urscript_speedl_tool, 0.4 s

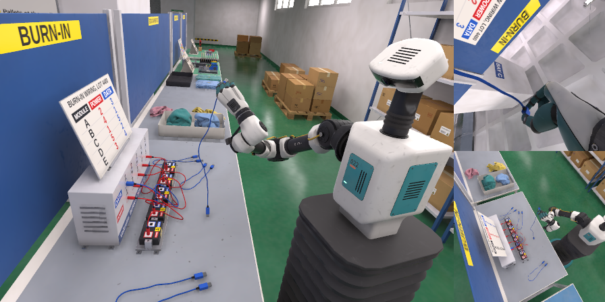R 8 238 1016, -15 -31 94, -74 -59 -32, 2, tips 16 35 124, 16 59 125, 7 45 62, -10 43 55, -22 42 50. Base. Camera 1619, 3 44 90, 100 -8 0

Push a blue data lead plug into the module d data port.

speedl(in_tool([0.041, -0.005, 0.008, 0.06, 0.17, 0.07]), a=5)
rq_move(255)
set_thumb([0.000, 0.000, 0.000])
set_index([0.000, 0.000, 0.000])
set_middle([0.000, 0.000, 0.000])
set_ring([0.000, 0.000, 0.000])
set_little([0.000, 0.000, 0.000])
set_base([0.000, 0.000, 0.000])
